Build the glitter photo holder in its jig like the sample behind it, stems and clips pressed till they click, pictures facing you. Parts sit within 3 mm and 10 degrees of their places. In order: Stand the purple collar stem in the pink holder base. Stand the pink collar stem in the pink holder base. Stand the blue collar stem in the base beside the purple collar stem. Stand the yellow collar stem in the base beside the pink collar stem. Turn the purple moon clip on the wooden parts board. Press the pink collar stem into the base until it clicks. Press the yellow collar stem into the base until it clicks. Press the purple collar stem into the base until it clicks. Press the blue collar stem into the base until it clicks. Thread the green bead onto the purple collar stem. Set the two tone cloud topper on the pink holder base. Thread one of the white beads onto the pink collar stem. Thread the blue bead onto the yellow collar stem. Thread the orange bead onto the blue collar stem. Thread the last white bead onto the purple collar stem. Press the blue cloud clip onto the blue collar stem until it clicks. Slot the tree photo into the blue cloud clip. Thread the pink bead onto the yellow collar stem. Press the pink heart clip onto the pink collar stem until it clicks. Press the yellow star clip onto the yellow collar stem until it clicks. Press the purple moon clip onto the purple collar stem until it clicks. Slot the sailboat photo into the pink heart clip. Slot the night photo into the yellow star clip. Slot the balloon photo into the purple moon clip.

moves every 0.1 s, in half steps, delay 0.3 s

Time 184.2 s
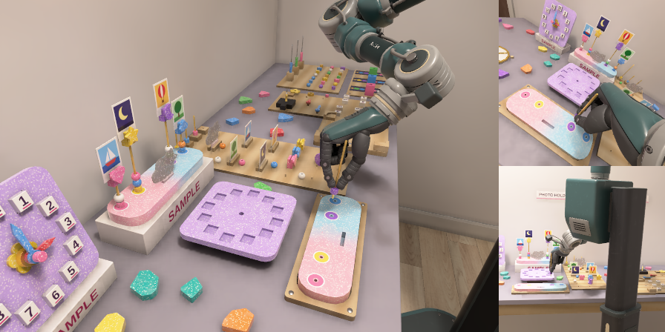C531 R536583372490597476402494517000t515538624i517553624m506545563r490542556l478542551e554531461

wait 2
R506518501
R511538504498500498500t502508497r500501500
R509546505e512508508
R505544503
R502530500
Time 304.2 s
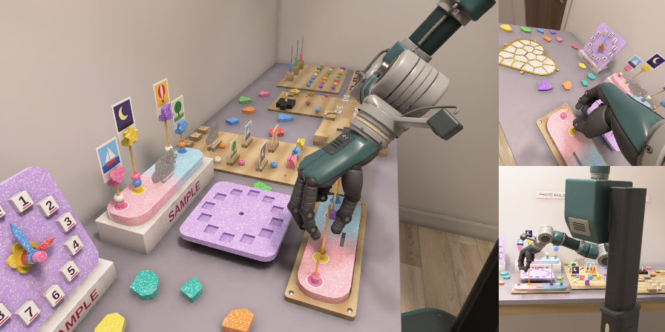C531 R526582341501598481402497482020t515529624i524564625m506564625r490540566l479539559e570560431

R503534504498500498500
R502524502498500498500
R504518501
hold
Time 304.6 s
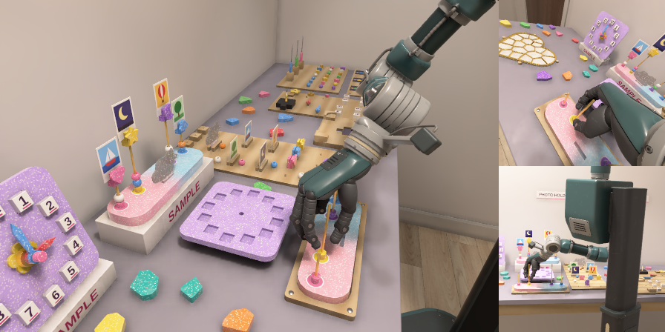C531 R528592346502597475402497482020t515529624i524564625m506564625r490540566l479539559e576561442

hold
hold
hold
hold
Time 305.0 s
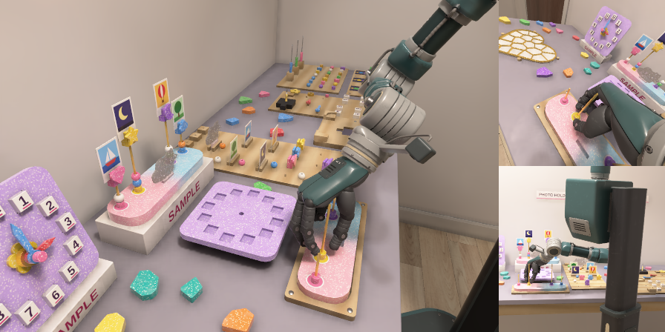C531 R528595346503597474402498482020t515529624i524564625m506564625r490540566l479539559e578561443

hold
R502500498t500504500i500495500m500496500
hold
R502502498t500504500i500494500m500496500
R502502498t500504500i500494500m500496500
R502502498t500504500i500494500m500496500
R502502498t500504500i500494499m500496500
R504502499t500504500m500496500
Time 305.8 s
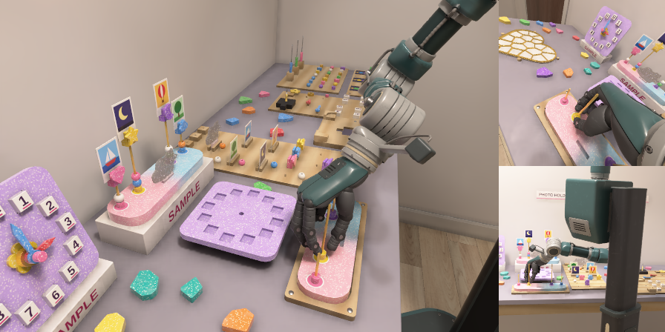C531 R528595346503597474402498482012t515533624i524559626m506561625r490540566l479539559e578561443

R504504499t500504500i500497500m500496500
Rt500504500m499500500
R502504498t500502499i499500500m500498499
R502510498500500500500t500507497i499498498m500496498r500500499l500501499
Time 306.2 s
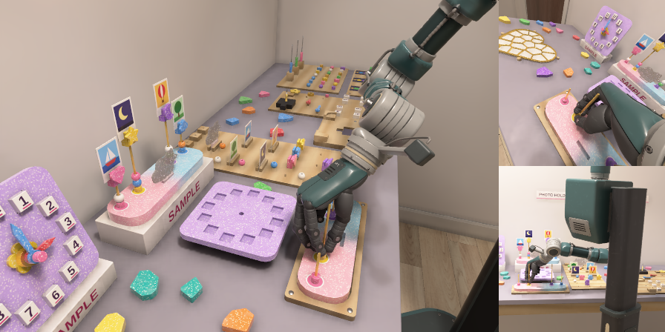C531 R528596346503597474402498482001t515538624i524552625m507556625r490540566l479539559e578562443

R502516500t501511496i498496498m500493497r500500497l501500497
R504522499t501513495i499495498l501501497
R504528499r500500497
R504534499r500500497l501500498
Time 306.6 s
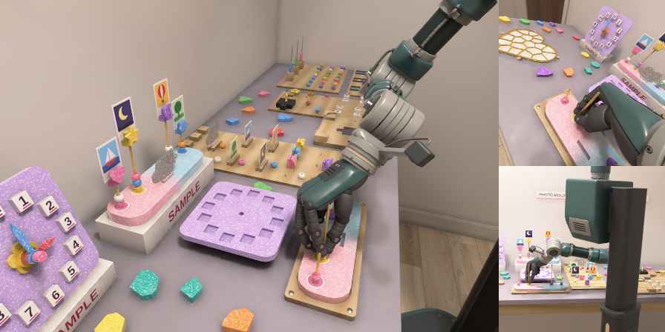C531 R528596346502596474402498482000t516539624i523551625m506556625r490540566l479539559e578562442

R502538500l500500498
R502540500r500500497l500500498
hold
Rr499500497l500501498
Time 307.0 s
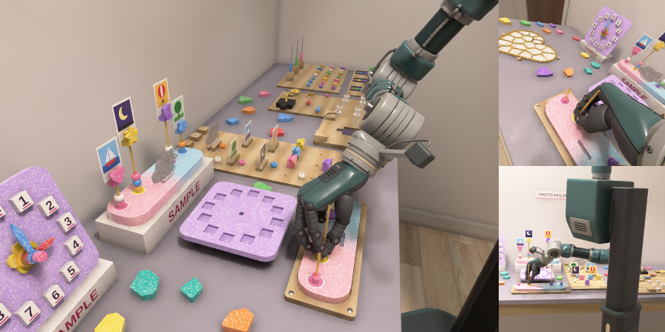C531 R528597346501596473402496482000t517541623i523549624m507557626r490540562l479540556e579562443

hold
hold
R502526498t500509497i499498499m499493497r500501499
R502514498t499501499i500505500m499499498r500500503l501500502
R502504498t499492501i501512501m500505499r500500504l501499506
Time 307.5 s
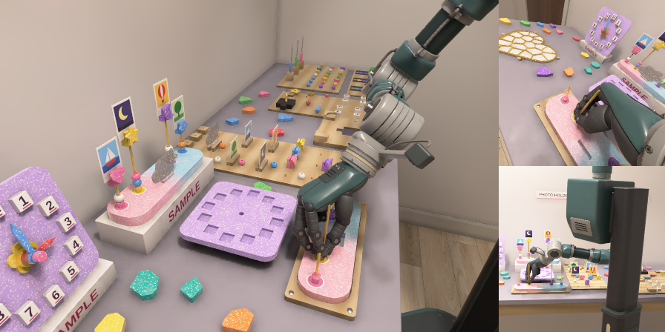C531 R528597346501596472402496482000t517541623i523549624m507557626r490540558l479541553e579562443

R502498500t499489502i502514501m500507500r500500507
R502496500t499488502i500512501m500507501l500500503
Rt499491501i499505500l500500502
Rt500497500i499501500m500501500r500500502
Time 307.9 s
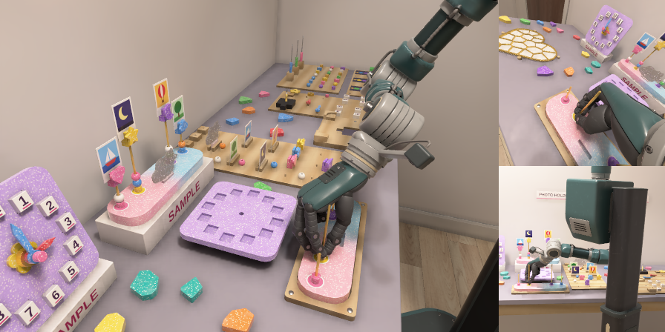C531 R528597346503596474402498482001t516540623i523553624m506558624r490540560l479540555e579562442

Rt500501500
Rm500499500l500499501
hold
hold
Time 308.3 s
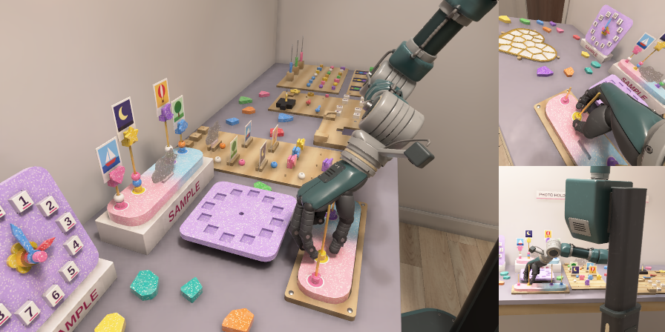C531 R528597346503596474402498482021t515528624i523564625m506565625r490540565l479540559e579562442

R502490498
R502478498
R502462498e484492503
R502450500e480490501
R502436500e477490498
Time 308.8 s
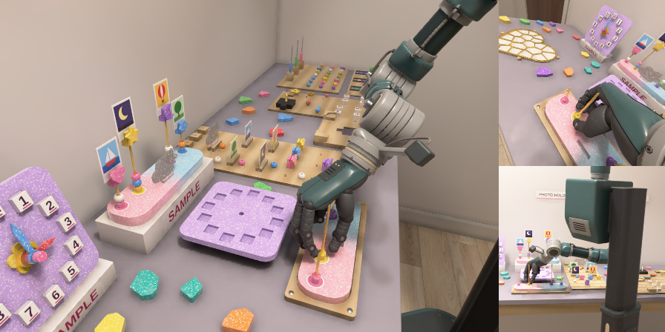C531 R528595346503596474402498482019t515530625i523564625m506564625r490540566l478539560e579562442

R504428497e474490492
R506418497500496500500
R512414498500492500500
R525406504500490500500
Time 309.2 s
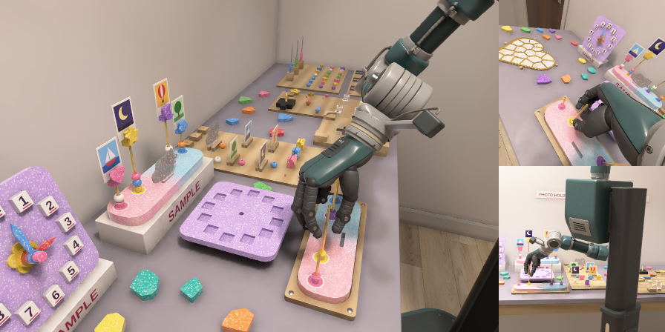C531 R528584346502596474402498482019t515530625i523564625m506564625r490540566l478539560e575560442

R542406509500488500500
R563422521500484500500e482484513
R573452536500482500500e501486538
R559502557502482500500
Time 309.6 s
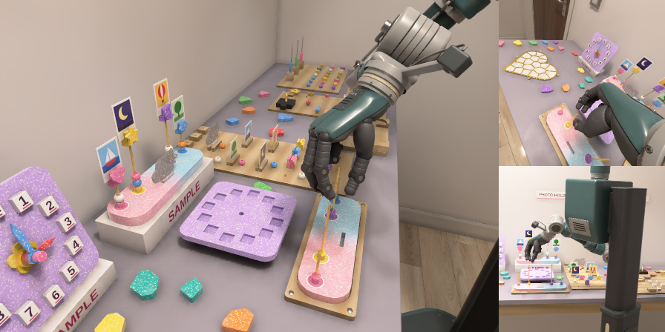C531 R530568347503596474403497478019t515530625i523564625m506564625r490540566l478539560e569557440

R534548569502482500500
R508578568500484500500
R488590559500486500500
R476594549500486500500
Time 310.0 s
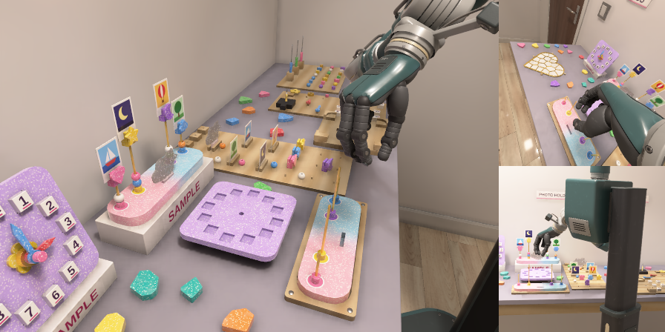C531 R544560356506597475406497465019t515530625i523564625m506564625r490540566l478539560e569555448

R474592539500486500500
R479582528500490500500
R487568517500492500500
R492552510
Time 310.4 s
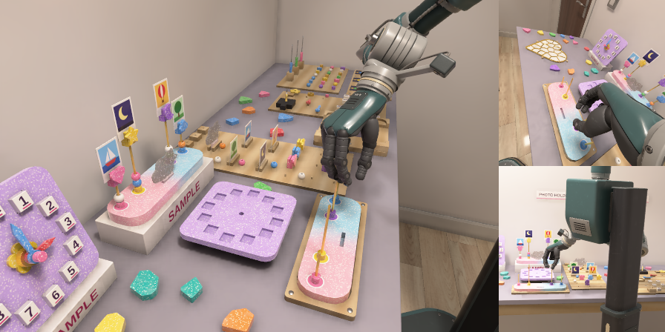C531 R541578369509596475411497455019t515530625i523564625m506564625r490540566l478539560e581548469

R497538505500496500500
R500526500
R500518500
R502510500
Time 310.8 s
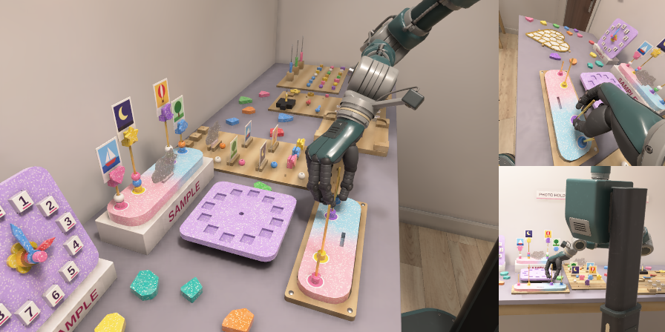C531 R538592372511596476413497450019t515530625i523564625m506564625r490540566l478539560e585546474

hold
hold
hold
hold
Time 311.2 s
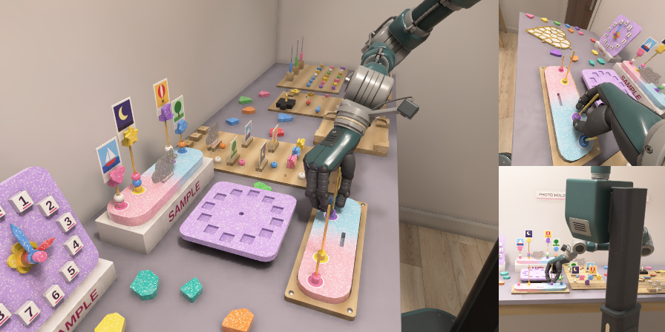C531 R537595373511596476414497450019t515530625i523564625m506564625r490540566l478539560e586546474

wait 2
Rt500505500i500496500m500495500
R500500500
R500502500t500505500i500495500m500495500
R502504500t500505500i500495500m500495500
Rt500505500i500495500m500495500
R502504500t500505500i500495500m500495500
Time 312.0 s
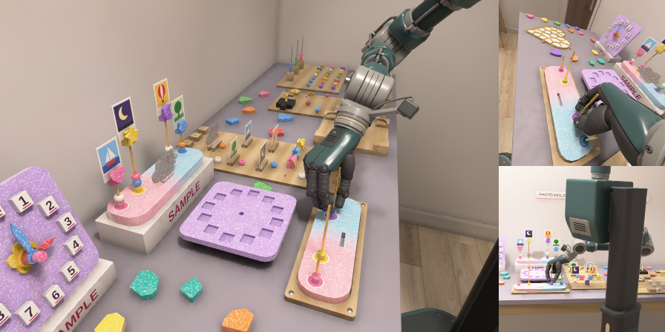C531 R537595373511596476414497450011t515534625i524560625m506559625r490540566l478539560e586546474

R502504500t500505500i500495500m500499500
R504506499t500501499i500497500m500498499
R504512499t500506498i499499499m500496498r500500499l500500499
R504518497t501510496i499497498m500493497r500500497l501500497
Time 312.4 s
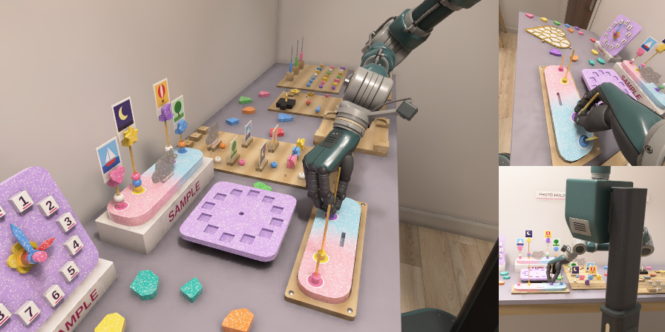C531 R537596373511596476414497450001t515539625i524555626m506555626r490540566l478539560e586546474

R504522499t501514495i499496498m500492496
R504528499t500513495r500500497l501501497
R504532497t500513495r500500497l501501497
R504536497r500500497e502504498
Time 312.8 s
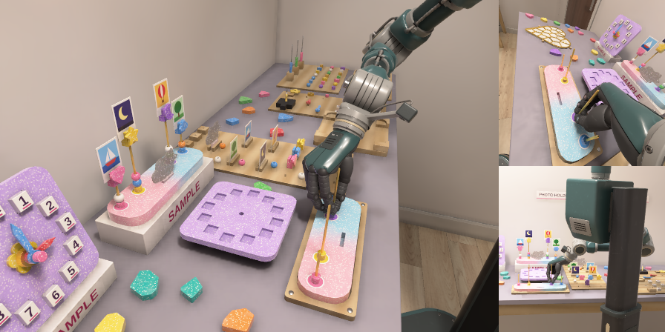C531 R537597373510596475414497450000t516540624i523552625m506556626r490540564l479539558e586547474

R504538497r500500497l500500498
R504540497
Rr500501497l500500498
hold
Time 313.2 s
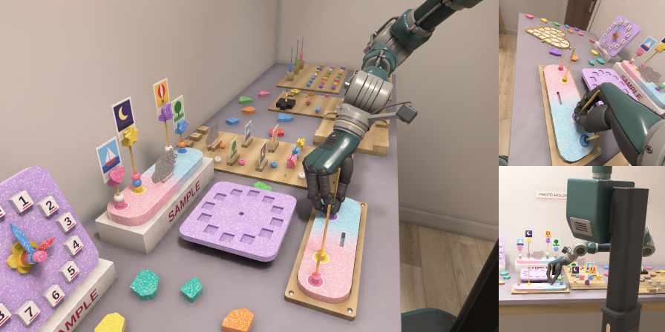C531 R537597373510596474414495450000t517541624i523551624m507556625r490540561l479540555e586547474

hold
R504526497t499510497i499498499m499493497
R504514497t499502499i500504500m499499499r500500502l500500502
R504504497t498492501i501510501m500505500r500499506l500499505
R504498497t498489501i501511501m500508500
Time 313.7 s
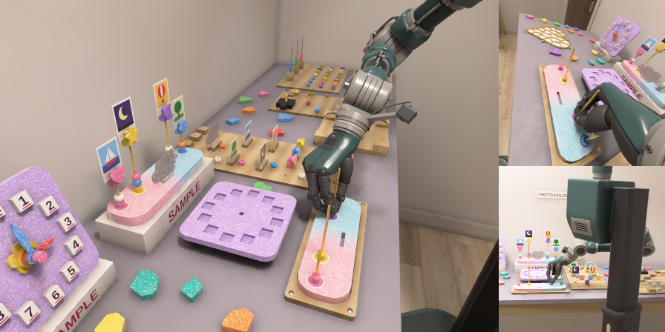C531 R537597373510596474414495450000t517541623i523551624m507556625r490541558l479540553e586546474

R504496497t498488501i500509501m500508500
Rt499491501i500504500m500504500r500500502l500500502
Rt500497500m500501500r500500502
Rt500501500l500500502
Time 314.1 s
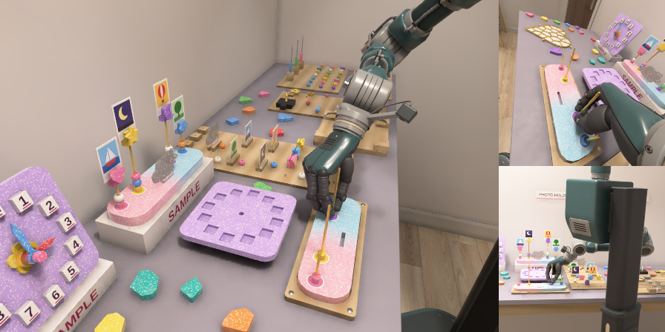C531 R537597373511596476414497450005t516538623i524558625m506559625r491540562l479539556e585546474

Rr500500502
Rt500501500
hold
hold
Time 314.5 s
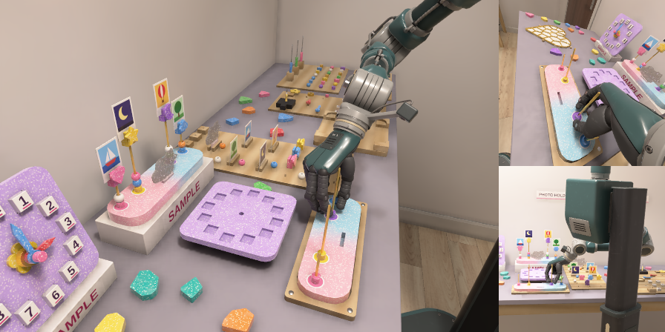C531 R537597373511596476414497450020t515529624i524564625m506564625r491540566l478539559e586546474

R496488501500496502500
R491476506502490502500
R478470514505484503500
R470470524507478505500
R463470535507472507500
R469472544508468509500
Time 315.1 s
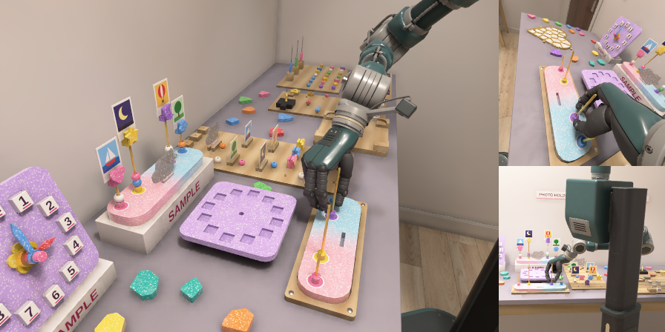C531 R536594373511597477415497447020t515530624i524564625m506564625r491540566l478539560e584544475

R503486540508466509500
R541502527508466509500
R557516510506470509500
R551520499505476507500
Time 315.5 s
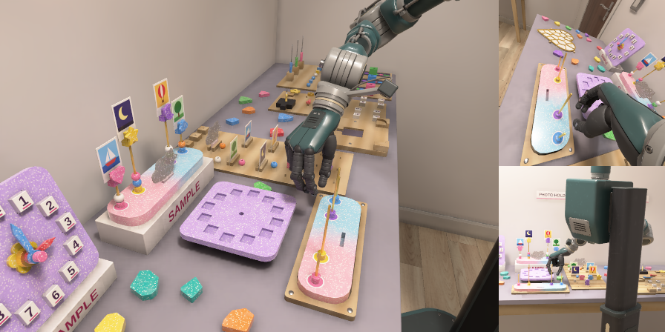C531 R529589381510598484427496432020t515530624i524564625m506564625r491540566l478539560e577533480

R538522495503482506500
R528522495503486504500
R518520497503490504500
R510514498
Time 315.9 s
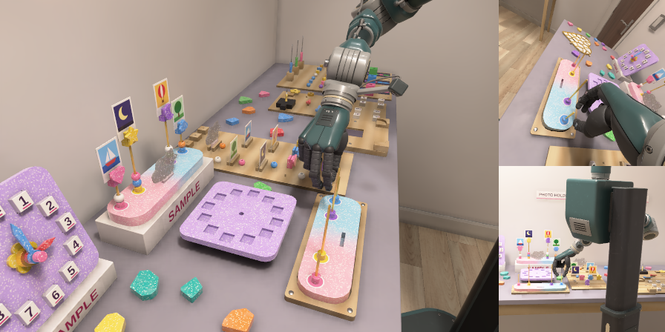C531 R538591385507599490444496417020t515530624i524564625m506564625r491540566l478539560e579528485

R506508499500498500500
hold
hold
hold
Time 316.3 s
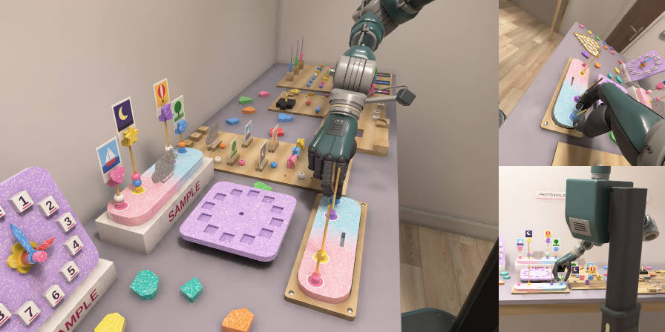C531 R541595384505600492450496413020t515530624i524564625m506564625r491540566l478539560e580529485

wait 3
R501500496t500505500i500496500m500495500
R499502496
R500504498t500505500i500496500m500495500
R502504498t500505500i500495500m500495500
R502504498t500504500m500495500
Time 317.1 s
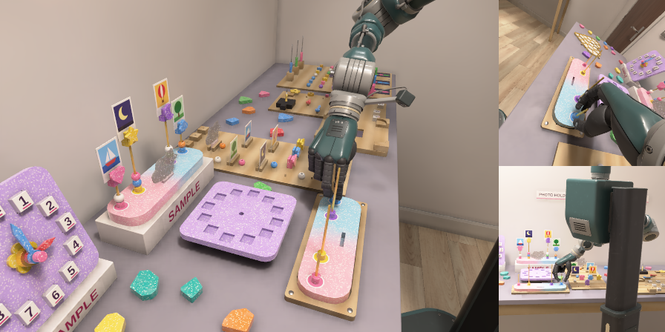C531 R541595384505600492451496413015t515532624i524562625m506562625r491540566l478539560e580529484

Rt500505500i500495500m500495500
R502504500t500505500i500495500m500495500
R502504500t500505500i500495500m500496500
R504510499t500503499i499499500m500498499
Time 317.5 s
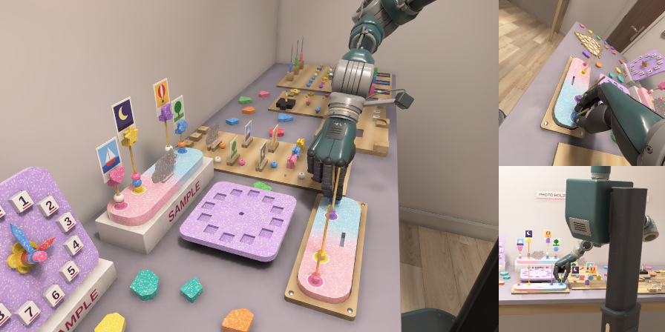C531 R541596384505600492451496413004t515537624i524557625m506556625r491540566l478539560e579530484

R504518497t501508496i499498498m499496497r499501498l501501498
R504524497t501513494i499497497m499494496r500500497
R504528499t502514495i499496498r500500497l501500497
R504532497r500500497l501500497
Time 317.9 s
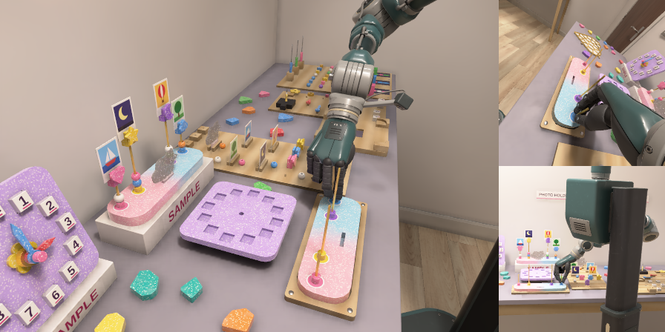C531 R541597384505600492451495413000t515539625i524552625m506553626r490540566l478539560e580530484

R504536497r500500497
R502538498r500500497l500500498
R502540498r500500497l500500498
hold
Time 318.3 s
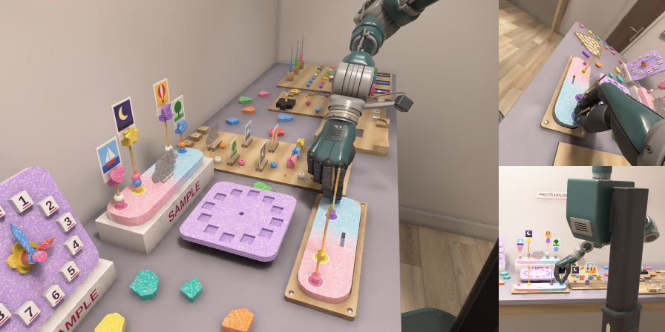C531 R541597384504600491451494413000t515540624i523552624m506552624r490540562l479539556e580531484

Rr500501497l500501498
hold
hold
R504526497t501506498i499498499m500498499
R504514497t500501500i500501500m500501500r500499501l500499501
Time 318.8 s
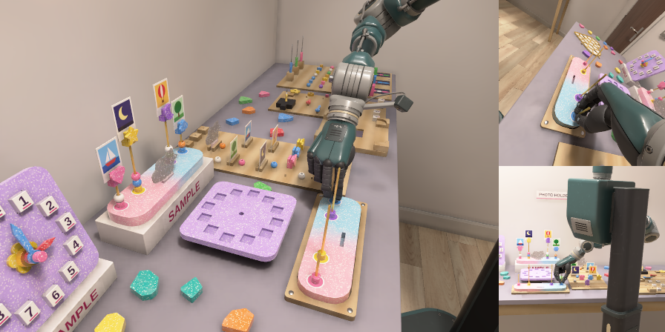C531 R541597384504600491451494413000t515540624i523552624m506552624r491540559l479540553e579531483

R504506497t500499500
R504498497t500499500i500502500m500502500
R504498497t500498500i500503500m500503500
Rt500497500i500503500m500503500
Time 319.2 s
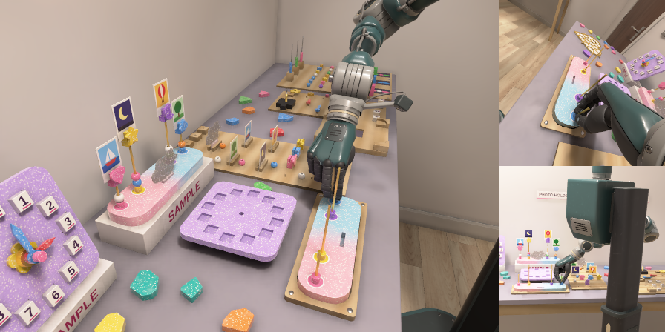C531 R541597384505600492451495413000t514539624i523552624m506552624r491541558l479540553e579531484

Rt501492500i501508501m500509501r500500502l500500502
Rt501491500i501508501
Rt501492501m500506501r499501504
Rt500498500i500503500r500500504l500500502
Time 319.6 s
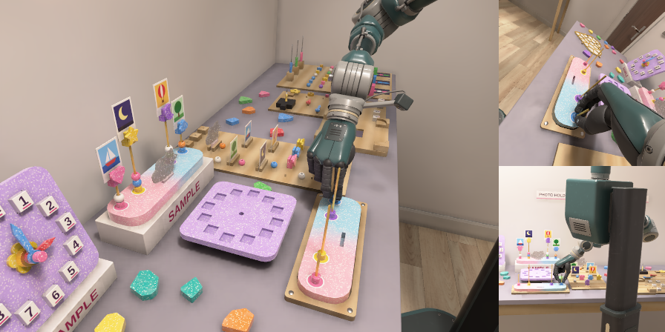C531 R541597384505600492451496413003t514537624i523555624m506555624r491540559l478539553e579530484

Rt500501500m501501500r500501503
Rt500502500r500500502
R502496500t500499501i500503501m500503500r500500502l501500502
R498486500
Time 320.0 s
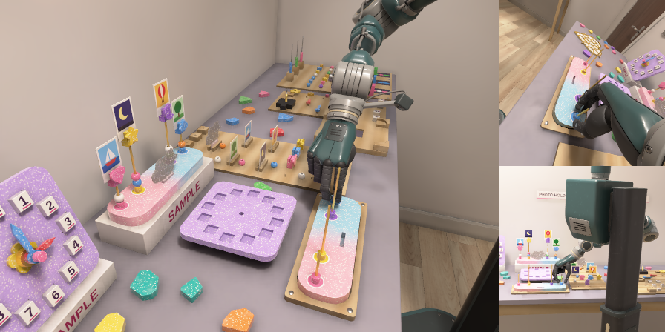C531 R541597384505600492451496413020t515528624i524563625m506563625r490540563l478539556e580530484

R491474506t500499500m500502500
R478460514502500502500l500500502
R465450522
R449440531502500502500
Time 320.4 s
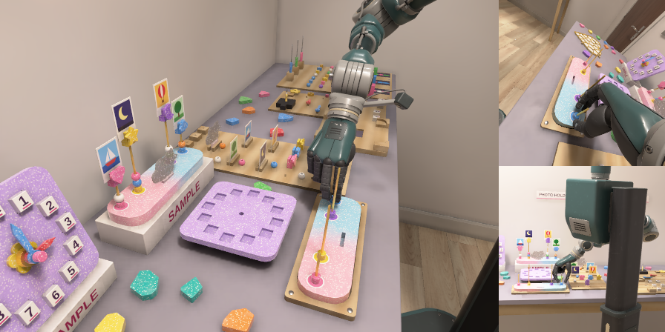C531 R541596384505600492450496413022t515528625i524565626m506565625r490540565l479539558e579529484

R436432542503500504500
R429432547
R427436549502500502500
R424438550503500504500
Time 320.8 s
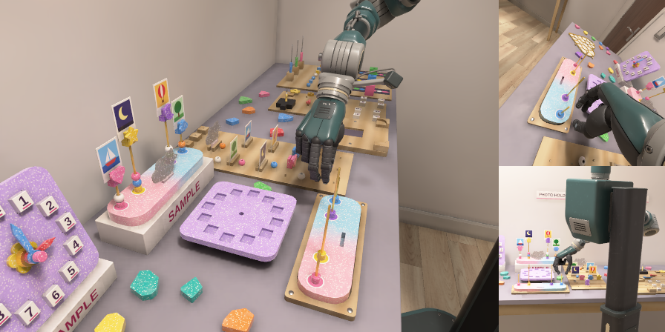C531 R533586389504600493451496413023t515528624i524566626m506566625r490540566l479539560e577522487

R422442550503500504500
R420448551503500504500
R420452553505500503500
R418456555
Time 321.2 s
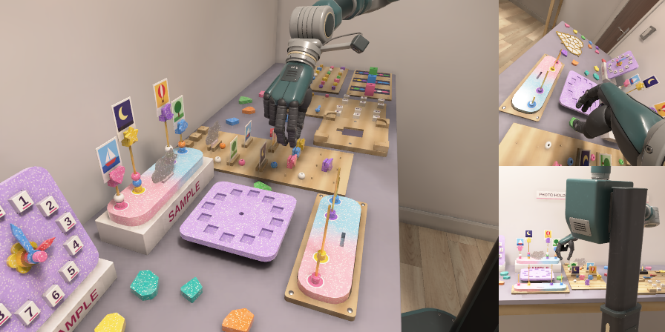C531 R517572400502600495451497413023t515528624i524566626m506566625r490540566l479539560e575513490

R416460555503500504500
R412468556503500504500
R413480558505502503500
R411494558505502503500e460508468
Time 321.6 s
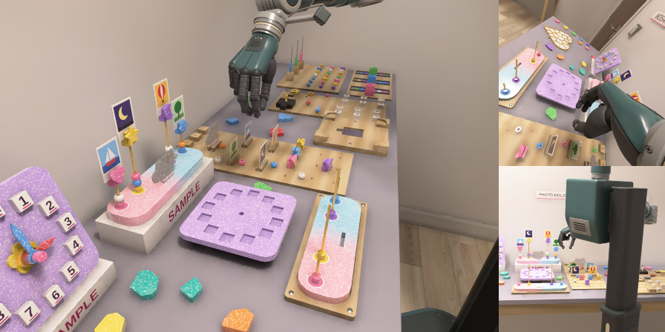C531 R499562412500600497451498413023t515528624i524566626m506566625r490540566l479539560e571511489

R413510558503500504500
R420534553503500506500
R429558547
R447580536505500503500
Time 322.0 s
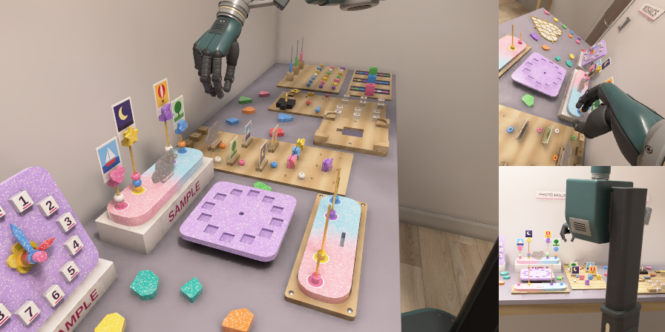C531 R480558424498600499450498413023t515528624i524566626m506566625r490540566l479539560e564512483

R464594525505500503500
R482596513
R493586505
R500572500
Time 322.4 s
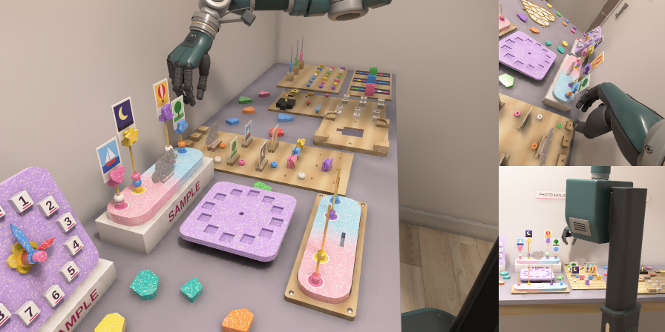C531 R466567433497600500451498413023t515528624i524566626m506566625r490540566l479539560e556517474

R504556499
R504538499
R504522499
R504508497500500502500
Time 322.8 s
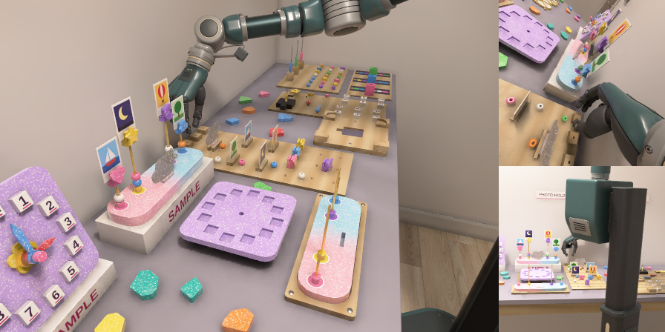C531 R461588436496600502451499413023t515528624i524566626m506566625r490540566l479539560e553524466

hold
hold
hold
hold
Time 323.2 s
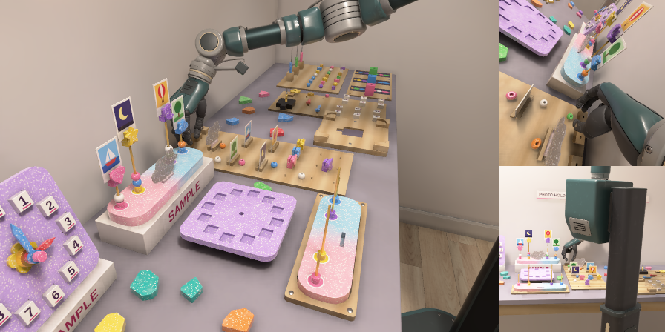C531 R462594436495600502451499413023t515528624i524566626m506566625r490540566l479539560e553527464

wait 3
R504512497
R503526495
R503536495502500502500
R504538497
R504530499
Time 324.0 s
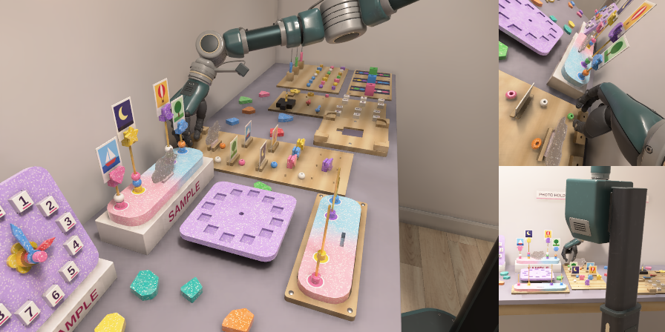C531 R462596436495600502451499413023t515528624i524566626m506566625r490540566l479539560e553527464

R504516499
hold
hold
hold
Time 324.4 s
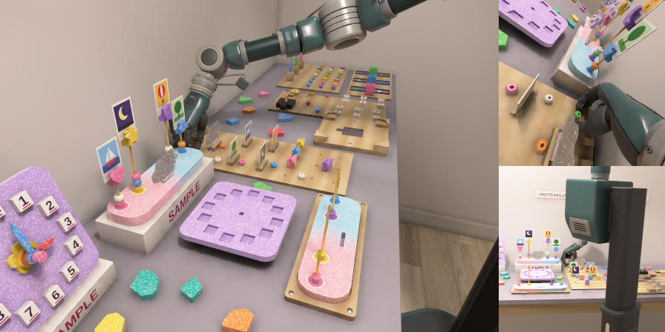C531 R462602436494600503451500413023t515528624i524566626m506566625r490540566l479539560e552530460

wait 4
Rt500505500i500494500m500495500
hold
Rt500505500i500493500m500495500
Rt500505500i500493500m500495500
Rt500504500i500493500m500495500
